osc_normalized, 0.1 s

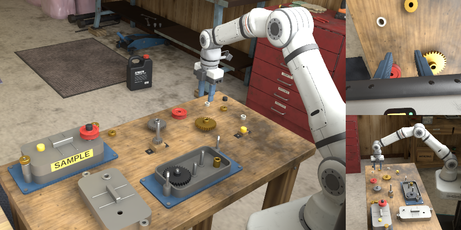R 693 40 82, -1 0 -100, -97 -25 1, 42. Base. Camera -397 703 746, 77 -37 -51, -40 -91 6

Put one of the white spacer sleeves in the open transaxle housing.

[0.088, -0.072, -0.043, 0.000, 0.000, 0.000, 0.25, 0.000, 0.000, 0.000]
